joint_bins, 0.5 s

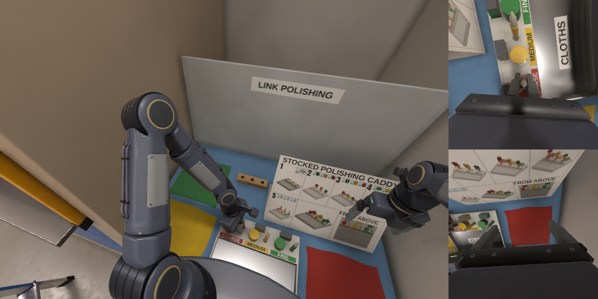R joints -18 10 -31 110 -17 58 -4, 384 -315 253, 0 0 -100, 0 -100 0, 110. L joints 0 45 13 128 -38 15 -56, 315 48 70, -8 -34 -94, -97 24 -1, 13. Torso joints 592. Base. Camera 48 25 786, 65 22 -73, 32 -95 0

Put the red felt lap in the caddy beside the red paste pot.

128 128 128 128 128 128 128 255 129 128 128 128 128 129 127 65 128 128 128 128
